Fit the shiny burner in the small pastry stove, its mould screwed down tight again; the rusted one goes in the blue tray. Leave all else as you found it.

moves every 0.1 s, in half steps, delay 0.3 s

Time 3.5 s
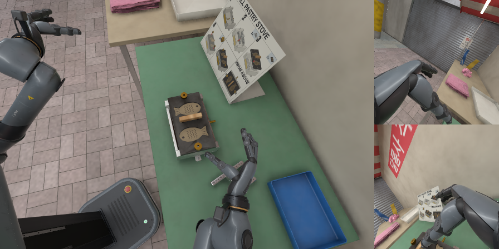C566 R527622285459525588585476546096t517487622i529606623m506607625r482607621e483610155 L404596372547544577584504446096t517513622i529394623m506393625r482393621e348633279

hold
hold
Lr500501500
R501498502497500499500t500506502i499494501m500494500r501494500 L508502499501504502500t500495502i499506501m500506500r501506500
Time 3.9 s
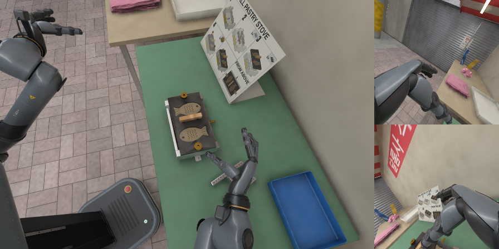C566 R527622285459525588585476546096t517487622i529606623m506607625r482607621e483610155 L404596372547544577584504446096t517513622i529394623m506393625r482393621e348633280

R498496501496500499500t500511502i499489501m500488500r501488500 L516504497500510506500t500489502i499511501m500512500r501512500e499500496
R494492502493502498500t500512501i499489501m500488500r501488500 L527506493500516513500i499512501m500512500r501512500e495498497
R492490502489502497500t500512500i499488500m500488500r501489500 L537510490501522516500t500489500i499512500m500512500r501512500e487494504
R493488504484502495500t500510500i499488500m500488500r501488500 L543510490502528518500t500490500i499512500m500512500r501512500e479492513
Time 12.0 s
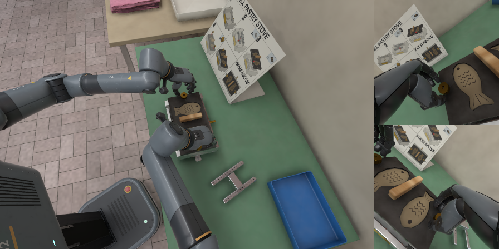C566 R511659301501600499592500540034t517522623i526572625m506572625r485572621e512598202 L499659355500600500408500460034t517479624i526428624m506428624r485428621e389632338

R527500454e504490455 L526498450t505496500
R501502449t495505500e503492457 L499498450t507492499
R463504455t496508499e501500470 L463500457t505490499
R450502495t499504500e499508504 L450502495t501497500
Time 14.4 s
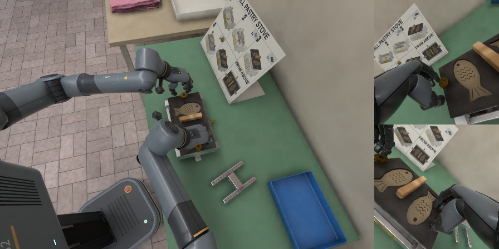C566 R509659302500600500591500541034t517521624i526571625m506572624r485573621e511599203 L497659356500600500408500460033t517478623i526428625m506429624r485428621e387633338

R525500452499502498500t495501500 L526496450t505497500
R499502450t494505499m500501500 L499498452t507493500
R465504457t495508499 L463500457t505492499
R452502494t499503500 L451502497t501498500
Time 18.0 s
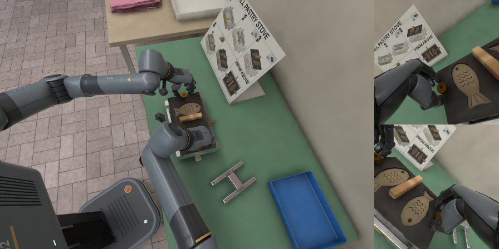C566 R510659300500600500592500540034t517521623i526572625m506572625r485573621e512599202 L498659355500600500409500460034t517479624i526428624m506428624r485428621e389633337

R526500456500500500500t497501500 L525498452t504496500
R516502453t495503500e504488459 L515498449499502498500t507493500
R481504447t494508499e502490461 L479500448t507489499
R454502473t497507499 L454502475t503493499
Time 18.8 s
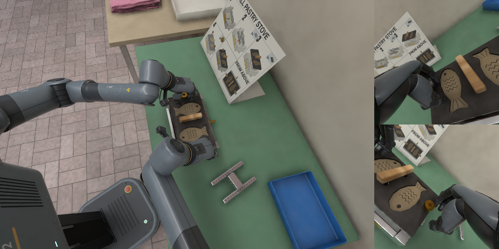C566 R509659290500600500592499539035t515523623i526576625m506572625r485573621e512598193 L497658344501600500408501461034t518476623i526428624m506424625r485426621e386635336

R532498540500496500500 L532502542e539486502
R552498513i500499500m500496499 L552498513i500504500e554488498
R536500476i500501500 L538498475i500501500
R523500453m500500499 L523498455m500499500
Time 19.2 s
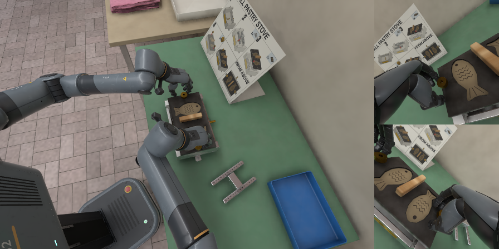C566 R506659300500600500592500540034t517522623i526571625m506574625r485573621e512599202 L494659355500600500408500460034t517478624i526427625m506428624r485428621e383633338

R527500452500502500500m500501500 L528496451t503499500
R516500451t494503500m500501500 L515498449t507495500
R481502447500502500500t494508499e502490461 L480498445t508490500
R455504472 L455502472500500500500
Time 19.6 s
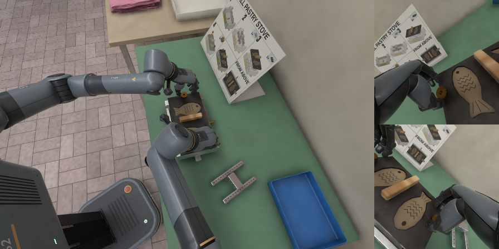C566 R513659296500600500591500541040t521515624i526572625m506572624r485573621e513598196 L501659351499600500409499459042t511486624i526428625m506428624r485428621e392633336

R456498520t500501500 L455500518t500499500
R465496553 L463500554t498501500
R466500563500496500500 L465502562m500503500
R490500554i499492499 L490502554m500507499
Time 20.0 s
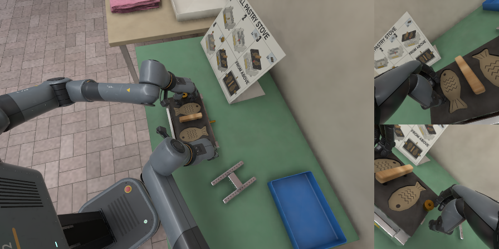C566 R509659289500600500592500539035t516522623i526575625m506572624r485573621e512598193 L497658344500600500408500461034t519477624i526428625m506425625r485425622e386635336

R536500539i500497500m500494499 L535502543m500503500
R556498511i500499500e502488499 L556498511500498500500i500504500m500501500
R538500475i500501500m500499500e505488471 L540500475i500501500m500499500
R523500455e506492454 L524500457502500499500
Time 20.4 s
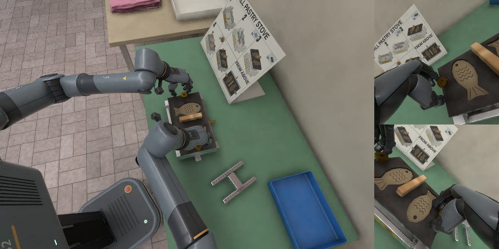C566 R508659301501600500591500541034t516522624i526571624m506573624r485573621e511599203 L496659356500600499408500460034t517478624i526428625m506429625r485428621e386633338

R527500454500502500500 L528498451
R516502451 L513496450t507493500
R475504449t497509499 L475500449t506489499
R447504473 L448504475t502495499
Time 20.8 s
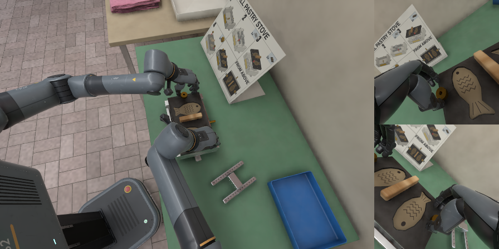C566 R513658296500600500591500541041t519514624i526572624m506572624r485573621e513597196 L501658350500600500409500460042t513487624i526429625m506428625r485428621e392633336

R452496520t500501500 L450498520t499499500
R464496551e497502558 L461498550t498501500
R465502562t501499500 L466504559
R480502544i499492499 L482504543i500501500m500508498
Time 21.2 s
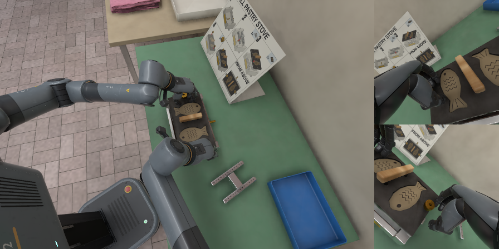C566 R508659289500600500592500539035t516522623i526577625m506572624r485573621e512599192 L496658344501600500408501461035t518477623i526429625m506423626r485425622e386635336

R506500519i500497500m500493499 L509502520i499507499
R523498495i500499500m500494499 L527500493i499506499m500501500
R528500474i500501500m500496499 L530498476
R519502473m500499500 L521498474i500501500m500499500
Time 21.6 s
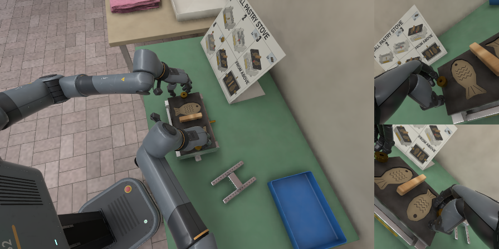C566 R505659299500600499591500540034t517521624i526571624m506574625r485574622e512599202 L493659354500600500408500460034t517478623i526427625m506429624r485428621e383634337

R508500485m500501500 L508500487i500499500m500499500
hold
hold
R499500503 L498500501
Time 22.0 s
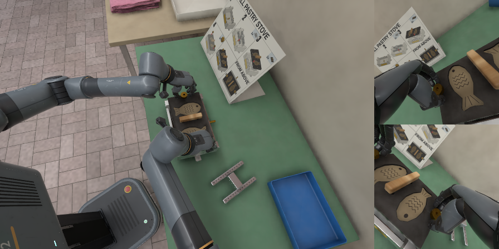C566 R509659295500600500592500540033t517521624i526572624m506570624r485573621e512599197 L498658349500600500408500460033t517478623i526429624m506428624r485428621e387634336

Rt500505500i500495500m500495500r501494500 Lt500495500i500504500m500505500r501506500
Rt500511500i499490500m500489500r501489500 Lt500490500i499510500m500511500r501511500
Rt500501500i500499500m500501500r500495500 Lt500498500i500501500m500501500r500504500
Rt501507498i500498499m500499499r500496500 Lt501493498i500503499m500501499r500503500
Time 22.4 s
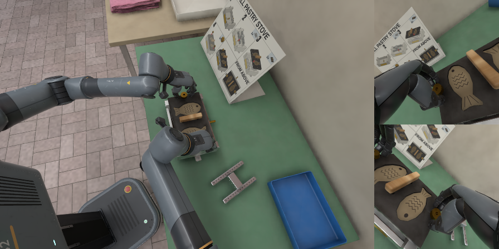C566 R509659295500600500592500540032t517522624i526571624m506571624r485571621e512599197 L497659349500600500408500460032t517477623i526429624m506429624r485429621e387634336

R500500500t501513496i500495498m500498498 Lt501487496i500505498m500502498
Rt502518495i499490498m500494499r500497500 Lt502483495i499508498
Rt501510498i500494499m500496499 Lt501487497i500506499
Rm500496499 Lt502486496i500506498m500503499
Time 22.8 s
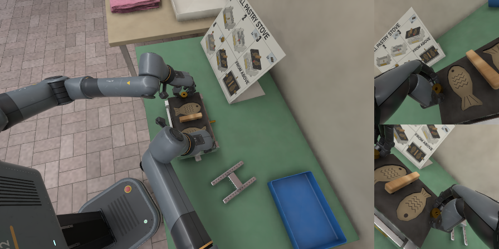C566 R509659295500600500592500540021t517529623i525567624m506568624r486564621e512599197 L497659349500600500408500460022t517471623i525434624m506433624r486436621e387634336

R502500499500498500500 L503498501500498500500
R500500500500492500500i500494499m500495499 L501498502500492500500t502485496i499508498m500505499r500501500
R500500500500482500500t501510498 L501498502500484500500
R500500500500472500500 L503498501500474500500e510502497
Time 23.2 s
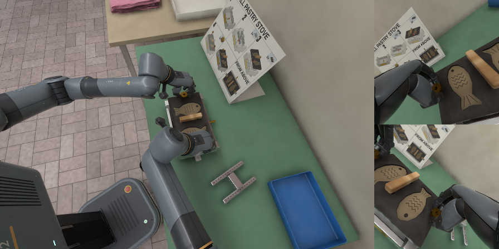C566 R509659295500600500591500541020t517530623i525566624m506567624r486562621e512598197 L497659349500600500409500459020t517470623i525434624m506433624r486436621e387634336

R500498500500464500500 L503498501500468500500
R500498500500462500500e502482474 L501498502502464499500
R500494500500466500500t502512497i499493498 L500494500502466499500
R501486502502472499500t502514496i499492498m500495498 L500490500500470500500
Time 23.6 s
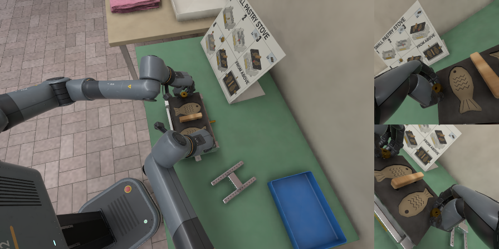C566 R509658295500600500582500558020t516529623i525566625m506567625r486562621e513597192 L497658349500600499417499444020t517470623i525435624m506434624r486437621e389635335

R497480497502484499500t502515495i499491497m500494498 L497484505500478500500
R491478484500500500500t502514496i499493498 L494480508500486500500t502491498i500505499m500503499
R481482468500516500500t502511497m500495498 L486480521500490500500
R473490450500528500500t502510497i500494498 L473488540501490502500
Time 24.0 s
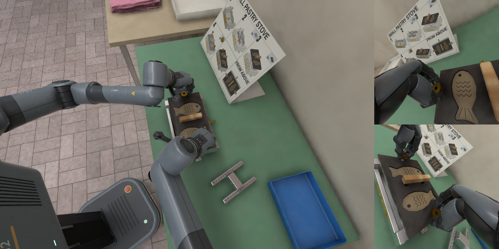C566 R509657295500600500569500572020t516530623i525566624m506567625r486562621e513594189 L497657349500600499430500428020t517470623i525434624m506434624r486437621e392636334

R468506439500534500500t502512497i499493498 L464502551501488502500t501490497i500506498
R469520436500538500500t502514496i499492498e497510478 L463520554500486500500t501488497i499507498m500504499
R471536442498538501500t502516495i499491498m500494498 L468538550502486499500t501486496i499508498m500505498
R476552451498538501500 L474554542502486499500t502485496i499509498
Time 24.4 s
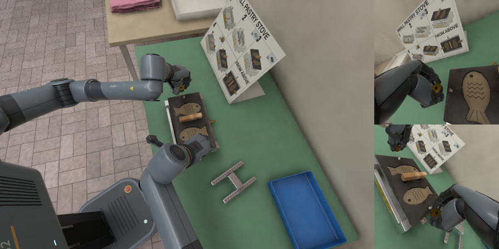C566 R504654285501600501580499560020t517529623i525566624m506566624r486562621e512594183 L492654357500600500438499422020t517470623i525434624m506433624r486437621e390635335

R482564464498538501500t503517495m500493498r500499500 L480564529500486500500t502484496i499510498m500507498r500502500
R489568478498536501500t503516495i499490497 L488568516500486500500
R494564489498530501500e496540527 L494562506500490500500
R496552495500520500500 L498548501500494500500
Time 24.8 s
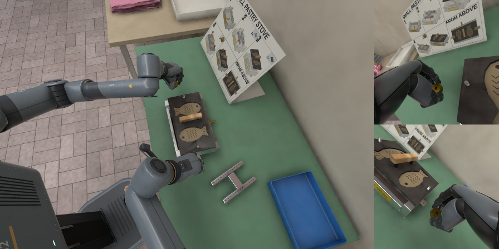C566 R499664275500600500594500535019t516530623i525566625m506567624r486562621e512601182 L486665366500600500446500416020t516470623i525434624m506433624r486438621e385638334

R499538498500510500500 L500532500e497504497
R499528498500504500500 L499524498
R498520501 L499516498
R500512500 L500512500
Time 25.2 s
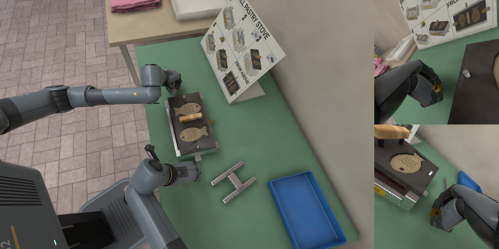C566 R498676273500600500598500519019t517530623i525565624m506566625r486561621e510608186 L486676367500600499451499413020t516470623i525434625m506433625r486439621e384641332

R500506500 L501506502
hold
R500502500
hold
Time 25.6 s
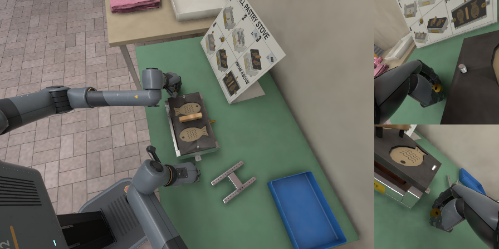C566 R498679273500600500598500519019t517530623i525565624m506566625r486561621e510609187 L486679367500600500451500413020t516470623i525434625m506434625r486439621e384641331

hold
Rt501508498i500495499m500497499 Lt502492498i500505499m500503499
R500502500500502500500t501500500i500499500m500499500 Lt500501500i500501500m500501500
Rt500499500i500501500m500501500r500501500 Li500499500m500499500r500499500
Rt500499500i500502500m500502500r500502500 Lt500501500i500498500m500498500r500498500
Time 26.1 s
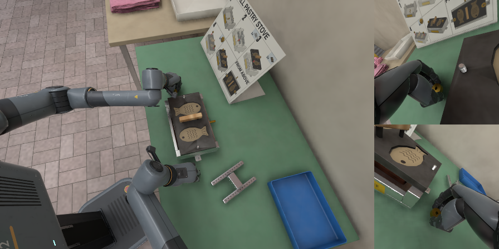C566 R498679273500600500598500519019t517530623i525565624m506566625r486561621e510610187 L486679367500600500451500413020t516470623i525434625m506434625r486439621e384641331

R500494500t500499500i500503500m500503500r500503500 L499496498t500501500i500497500m500497500r500497500
R500484500500498500500t500498500i500503500m500503500r500504500 L499486498500498500500t500502500i500497500m500497500r500496500
R502470499t500493500i501506500m500506500r499511500 L500470500501496496500t500508500i501493500m500493500r499488500
R506460498503502501500t500493500r499511500 L501454497499494492500i500495500m500495500
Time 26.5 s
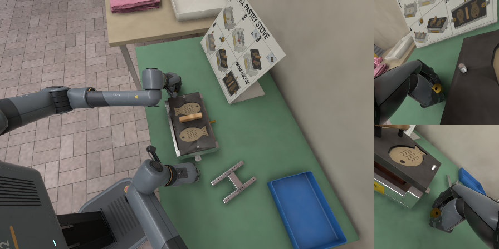C566 R498679273500600500598500518024t517527623i525567625m506568625r486562621e510610187 L485679367500600500451500413024t516472624i525432625m506432625r486438621e384641331

R517456495509506503500m500503500 L500442494498488486500m500497500
R529458493516508505500e503468457 L499434492498482480500
R543466489524510509500 L501432485497480478500t501501500
R551468488529512512500 L505434477497480476500e501506496
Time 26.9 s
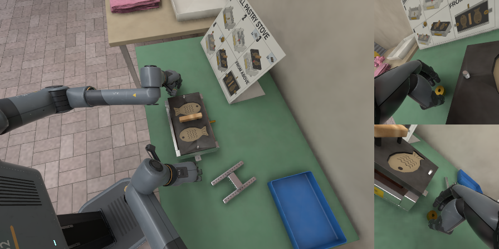C566 R499672273499600502598500518036t517521623i526573625m506574625r485573621e511606184 L486672367504600499454501411037t516479624i526426625m506426625r485427621e383641331

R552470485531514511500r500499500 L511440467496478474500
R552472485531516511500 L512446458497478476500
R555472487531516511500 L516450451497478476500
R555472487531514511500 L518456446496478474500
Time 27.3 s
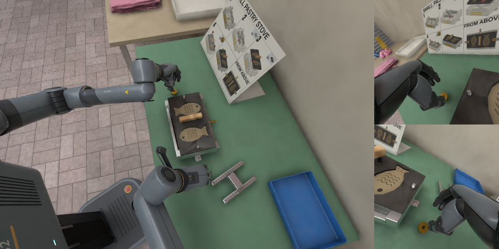C566 R507666272494598517599504511037t517520623i526574625m506574625r485575621e510601174 L487659364520598499467505406038t517480624i526426625m506425625r485426621e383642331

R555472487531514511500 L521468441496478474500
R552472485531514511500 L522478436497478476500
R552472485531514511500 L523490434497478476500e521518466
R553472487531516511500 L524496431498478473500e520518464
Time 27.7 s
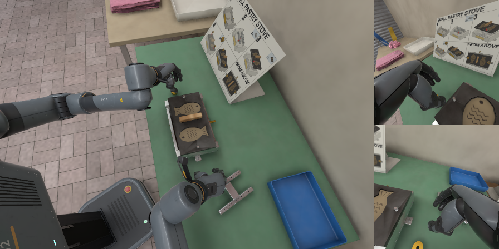C566 R520659270488590543599513501038t517520623i526574625m506574625r485574621e505595158 L491647352540591501487507401038t517480624i526426625m506425625r485425621e388647324

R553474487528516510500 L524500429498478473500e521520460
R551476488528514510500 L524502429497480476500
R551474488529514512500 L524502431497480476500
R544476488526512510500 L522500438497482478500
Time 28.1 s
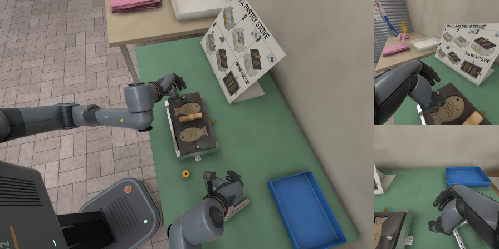C566 R530653268487578561598521495038t517520623i526574625m506574625r485574621e501591151 L496644340555584506502506400038t517480624i526426625m506425625r485425621e391650318

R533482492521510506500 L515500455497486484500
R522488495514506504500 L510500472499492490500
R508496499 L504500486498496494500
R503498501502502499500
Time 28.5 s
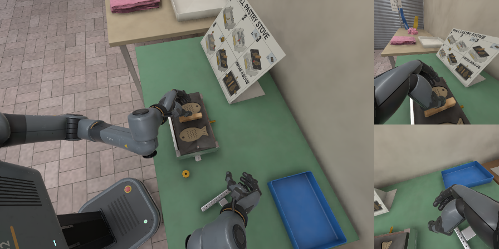C566 R540647266487563577595531490038t517520623i526574625m506574625r485574621e498589147 L501644325567573514518502402038t517480624i526426625m506425625r485425621e396654309

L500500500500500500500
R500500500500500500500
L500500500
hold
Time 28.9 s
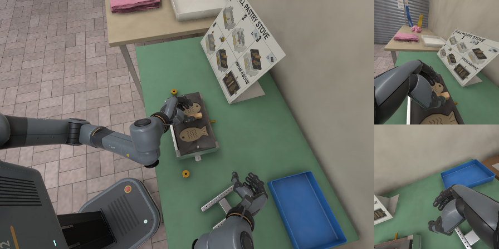C566 R543646266489557581594533489038t517520623i526574625m506574625r485574621e497589146 L503644321570569516522499403038t517480624i526426625m506425625r485425621e398655306

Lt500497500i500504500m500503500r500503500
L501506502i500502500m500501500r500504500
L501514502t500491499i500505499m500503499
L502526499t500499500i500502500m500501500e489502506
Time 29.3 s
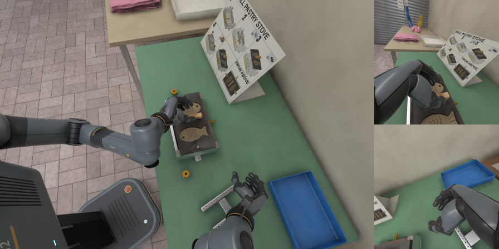C566 R543646266489557581594533490038t517520623i526574625m506574625r485574621e497589146 L503644321570569516522500402037t517480624i526427625m506426625r485426621e398655306

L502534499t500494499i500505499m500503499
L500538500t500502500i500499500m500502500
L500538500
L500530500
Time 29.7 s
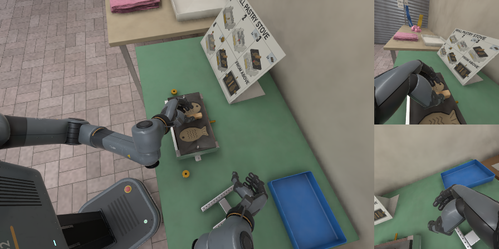C566 R543646266489557581594533490038t517520623i526574625m506574625r485574621e497589146 L503649322570570516522500402028t517475623i525431624m506429624r485429621e396655306

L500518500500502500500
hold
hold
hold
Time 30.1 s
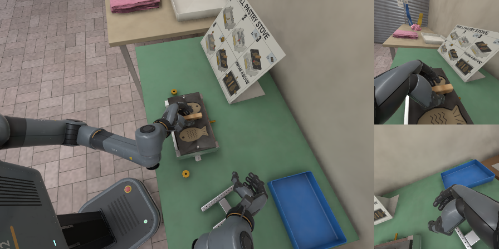C566 R543646266489557581594533490038t517520623i526574625m506574625r485574621e497589146 L503655322570569516522500402030t517476623i526430624m506430624r485429621e394656305

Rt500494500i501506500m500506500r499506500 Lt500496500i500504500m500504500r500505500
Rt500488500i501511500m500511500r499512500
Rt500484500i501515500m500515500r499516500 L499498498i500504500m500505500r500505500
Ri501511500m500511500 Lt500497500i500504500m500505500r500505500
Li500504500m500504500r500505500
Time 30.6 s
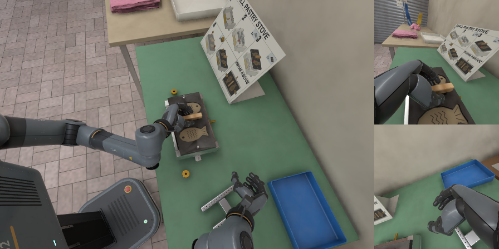C566 R543646266489558581594533490048t517515623i527580625m506580625r484580621e497589146 L503655322570570515521500402024t517473623i525433624m506433624r486433621e393656305

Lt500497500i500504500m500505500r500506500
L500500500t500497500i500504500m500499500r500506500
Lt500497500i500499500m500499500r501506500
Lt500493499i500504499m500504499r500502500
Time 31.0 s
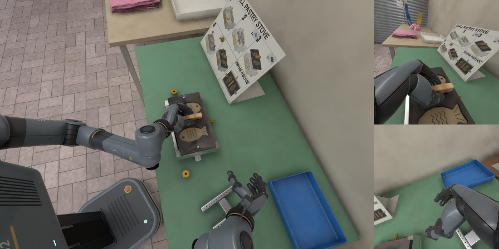C566 R543646266489558581594533490071t517503623i528590625m506590625r483591621e497589146 L503655322570570515521500402017t517471623i525437625m506437625r486439621e394656305

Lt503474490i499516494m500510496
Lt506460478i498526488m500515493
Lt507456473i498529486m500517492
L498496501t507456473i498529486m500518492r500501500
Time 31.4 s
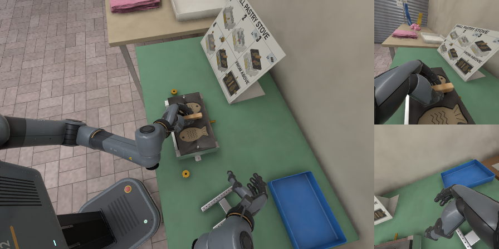C566 R543646266489557581594533490071t517503623i528590625m506591625r483591621e497589146 L503655321570570515521500402012t517467623i525438624m506438625r487443621e394656305

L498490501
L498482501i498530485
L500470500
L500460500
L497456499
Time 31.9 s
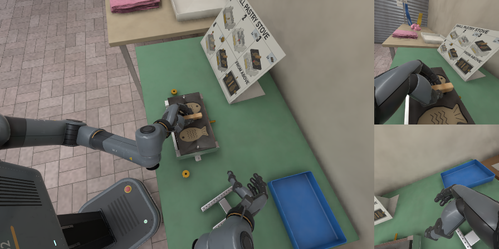C566 R543646265489557581594533490071t517503623i528590625m506591625r483591621e497589146 L503655321570570515522500402011t516466623i525438624m506438625r487444621e394656305

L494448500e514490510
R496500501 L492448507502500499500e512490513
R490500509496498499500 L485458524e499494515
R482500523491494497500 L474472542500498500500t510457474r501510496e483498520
